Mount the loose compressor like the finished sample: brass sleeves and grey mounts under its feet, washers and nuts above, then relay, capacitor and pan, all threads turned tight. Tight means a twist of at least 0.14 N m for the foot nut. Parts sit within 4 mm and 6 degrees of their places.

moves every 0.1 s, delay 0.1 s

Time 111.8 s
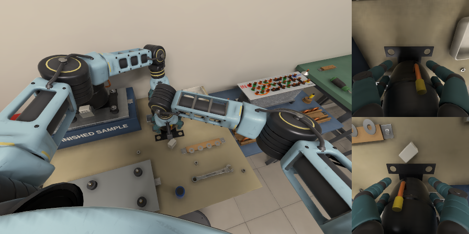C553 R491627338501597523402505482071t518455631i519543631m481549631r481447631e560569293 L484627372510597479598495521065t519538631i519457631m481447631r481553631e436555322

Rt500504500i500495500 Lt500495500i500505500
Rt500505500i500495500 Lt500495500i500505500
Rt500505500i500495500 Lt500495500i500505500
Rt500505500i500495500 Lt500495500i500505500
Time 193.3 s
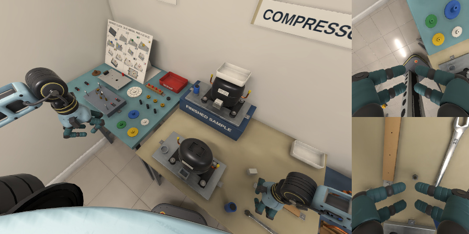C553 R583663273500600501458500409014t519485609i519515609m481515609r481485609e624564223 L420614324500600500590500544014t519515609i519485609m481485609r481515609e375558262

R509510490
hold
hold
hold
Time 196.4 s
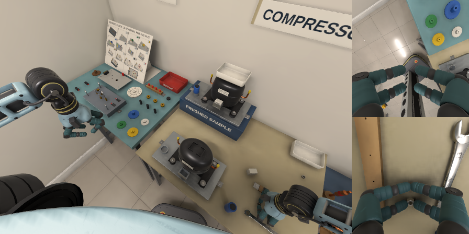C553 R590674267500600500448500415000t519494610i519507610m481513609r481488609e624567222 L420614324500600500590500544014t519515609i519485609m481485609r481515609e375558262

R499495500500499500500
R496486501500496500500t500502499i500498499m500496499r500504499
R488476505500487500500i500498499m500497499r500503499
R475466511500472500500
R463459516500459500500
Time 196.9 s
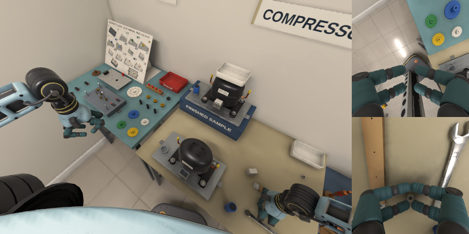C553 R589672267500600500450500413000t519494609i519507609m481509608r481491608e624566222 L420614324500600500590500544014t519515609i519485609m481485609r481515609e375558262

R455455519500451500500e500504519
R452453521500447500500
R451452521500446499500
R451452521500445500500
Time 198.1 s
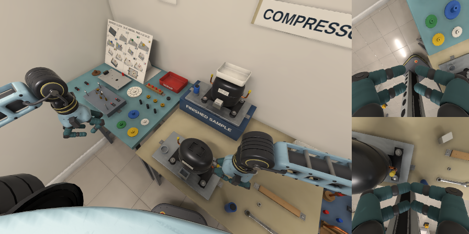C553 R543630288500600500593500464000t519494609i519507609m481508608r481492608e613575259 L420613323500600500590500544014t519515609i519485609m481485609r481515609e375558262

R445483524501435500500e453491554
R444488524500434501500
R443492525500434501500
R442496526500433501500
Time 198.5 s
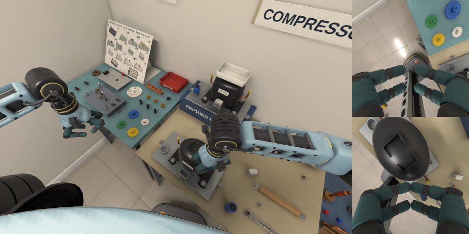C553 R525624297501600500594499533000t519494609i519507609m481508608r481492608e599573278 L420614323500600500590500544014t519515609i519485609m481485609r481515609e375558262

R441498526501433501500
R442500526501433501500
R444504524501433501500
R451515522501442501500
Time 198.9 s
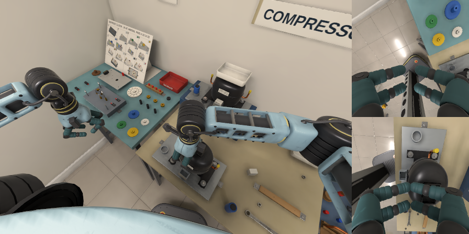C553 R507623305501600499548500588000t519494609i519507609m481508608r481492608e581569289 L420613323500600500590500544014t519515609i519485609m481485609r481515609e375558262

R461530518501456501500t500501499
R474546512501473501500
R486559507501486501500
R495567503
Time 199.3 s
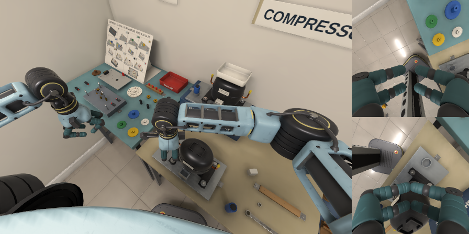C553 R493631311501600499495501600000t519494609i519507609m481508608r481492608e566569293 L420614323500600500590500544014t519515609i519485609m481485609r481515609e375558262

R500570501
R502565499
R503553499
R502538499
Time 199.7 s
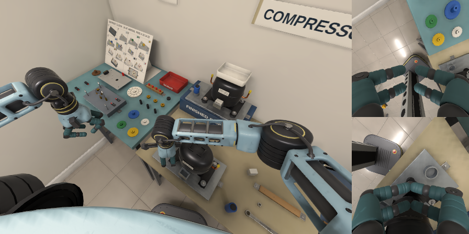C553 R491651313501600500490500599000t519494609i519507609m481508608r481492608e561577290 L420613323500600500590500544014t519515609i519485609m481485609r481515609e375558262

hold
hold
hold
hold
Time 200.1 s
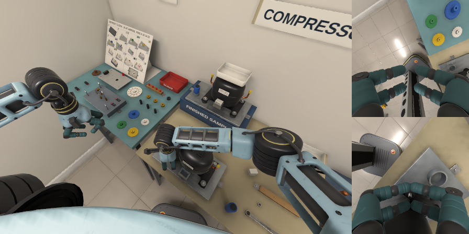C553 R491660313500600500490500600000t519494609i519507609m481508608r481492608e560581289 L420613323500600500590500544014t519515609i519485609m481485609r481515609e375558262

hold
hold
R501500499
R502500498i500499499
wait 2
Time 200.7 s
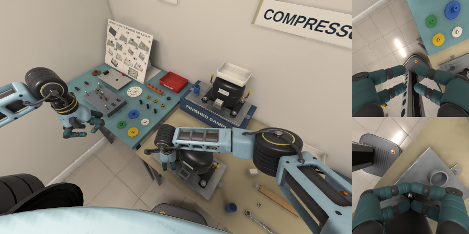C553 R491661313500600500490500600000t519494609i519507609m481508608r481492608e560581288 L420613323500600500590500544014t519515609i519485609m481485609r481515609e375558262

hold
hold
R501490499t500500499i500499499e503499500
R501478499t500496500i500503500m500503501r500497501
R501460499t500492500i500507500m500506501r500494501
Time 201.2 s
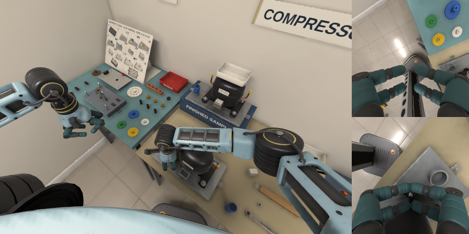C553 R492660312500600500490500600000t519494608i519507608m481508608r481492608e560581288 L420614323500600500590500544014t519515609i519485609m481485609r481515609e375558262

R501445499t500491501i500508501m500507502r500493502
R501435498m500505501r500495501
R503431497
R511433493499502500500t500501500i500501500m500501500
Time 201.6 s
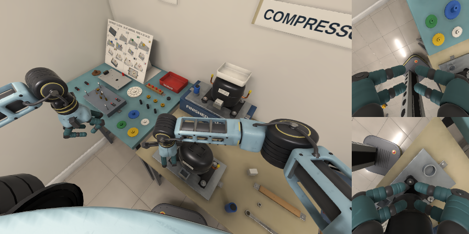C553 R492643312500600501491499600014t519484609i519515609m481515609r481486609e564575291 L420614323500600500590500544014t519515609i519485609m481485609r481515609e375558262

R523439488499504500500t500501500
R539456481499507500500e541485496
R553473475499511500500e553492488
R562488471499513499500e560499480
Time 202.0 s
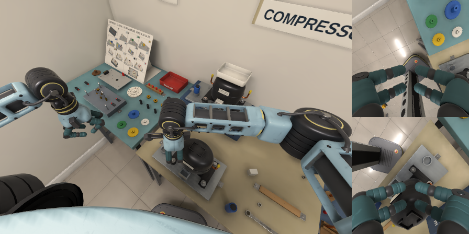C553 R499625309499600501495499600014t519485609i519515609m481515609r481485609e572567292 L420614323500600500590500544014t519515609i519485609m481485609r481515609e375558262

R566496469499514499500
R567502468499514499500
R567506468499514499500
R566512468499514499500
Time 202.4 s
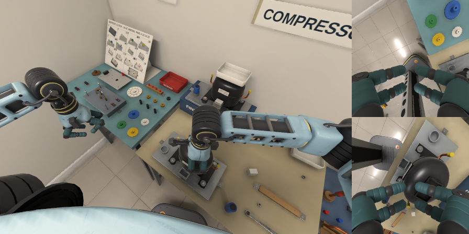C553 R519624300499600501510499599014t519485609i519515609m481515609r481485609e592567285 L420613323500600500590500544014t519515609i519485609m481485609r481515609e375558262

R565517468499514500500
R563524469499513500500
R561529470499513500500
R559534471499512499500
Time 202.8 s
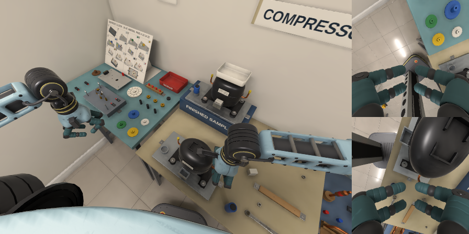C553 R539630291499600501524499597014t519485609i519515609m481515609r481485609e610567268 L420613323500600500590500544014t519515609i519485609m481485609r481515609e375558262

R556538473499511499500
R554542474500511499500
R553544475500511500500
R553545475500511500500
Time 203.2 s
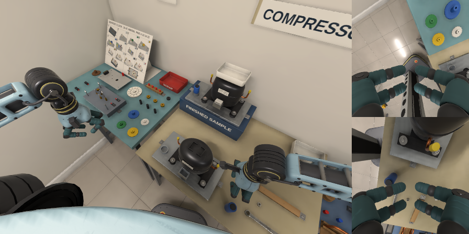C553 R557642283500600500537500593014t519485609i519515609m481515609r481485609e621567249 L420613323500600500590500544014t519515609i519485609m481485609r481515609e375558262

R552545475500510500500
R552544475500510499500
R549543476500510499500
R538539481500508499500
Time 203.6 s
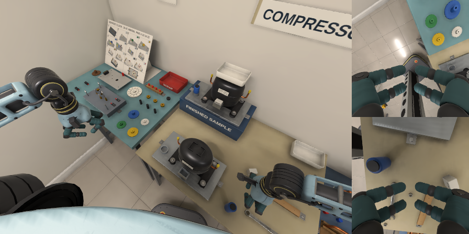C553 R573656275499600500547500588014t519485609i519515609m481515609r481485609e624565233 L420613324500600500590500544014t519515609i519485609m481485609r481515609e375558262

R525533487
R513522493
hold
hold
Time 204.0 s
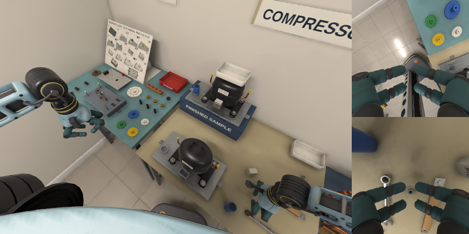C553 R581666271500600500552500585014t519485609i519515609m481515609r481485609e624565229 L420613324500600500590500544014t519515609i519485609m481485609r481515609e375558262

hold
hold
hold
R500500499
hold
R499500499
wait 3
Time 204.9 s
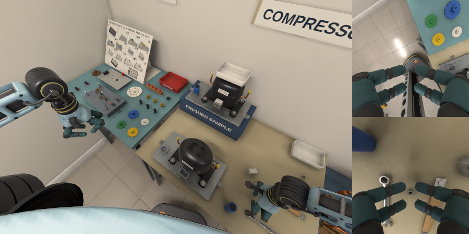C553 R582667271500600500552500585014t519485609i519515609m481515609r481485609e625565229 L420613324500600500590500544014t519515609i519485609m481485609r481515609e375558262

R499508500
R498516500500499500500
R498521500
R498519499
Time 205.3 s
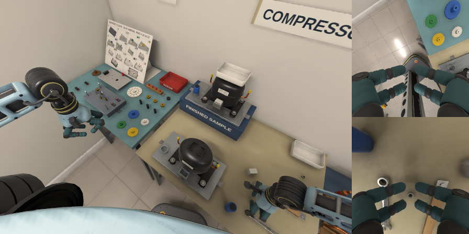C553 R581670271500600500552500586014t519485609i519515609m481515609r481485609e624566230 L420613324500600500590500544014t519515609i519485609m481485609r481515609e375558262

R499513499
hold
hold
hold
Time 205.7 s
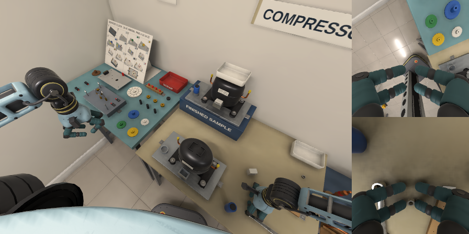C553 R581674271500600500551500586014t519485609i519515609m481515609r481485609e623569232 L420613324500600500590500544014t519515609i519485609m481485609r481515609e375558262

hold
Rt500505500i500495500m500495500r500505500
hold
Rt500505500i500495500m500495500r500505500
Rt500505500i500495500m500500499r500500499
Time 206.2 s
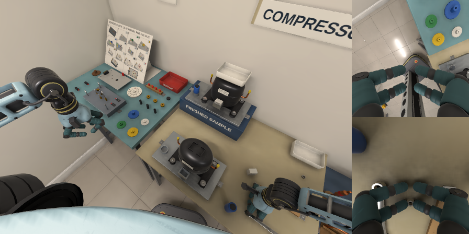C553 R581674271500600500551500586007t519489609i519512609m481512609r481488610e623569232 L420613324500600500590500544014t519515609i519485609m481485609r481515609e375558262

Rt500505500i500495500m500500499
Rt500505500i500495500
Rt500500499i500499499m500498499r500503499
Rt500500498i500499497m500496498r500504498
Ri500499497
